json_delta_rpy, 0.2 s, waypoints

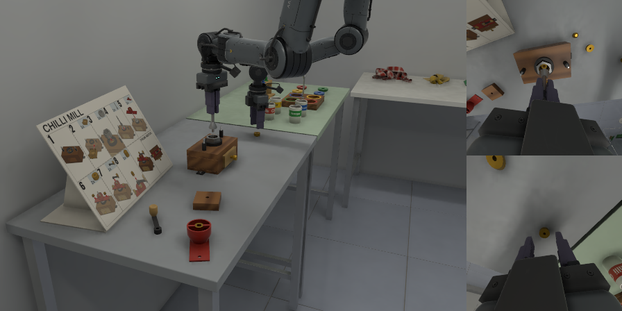R 380 -294 53, 0 0 -100, 73 -68 0, 46. L 416 11 187, 0 0 -100, -32 -95 0, 9. Base. Camera -202 1199 581, 38 -84 -38, -91 -42 0

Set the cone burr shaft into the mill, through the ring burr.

{"right": {"position": {"x": 0.3, "y": -0.2, "z": 0.1}}, "left": {"position": {"x": 0.0, "y": 0.0, "z": -15.0}, "rotation": {"roll": -0.1, "pitch": -0.2, "yaw": 0.1}, "grip": 0.00}}
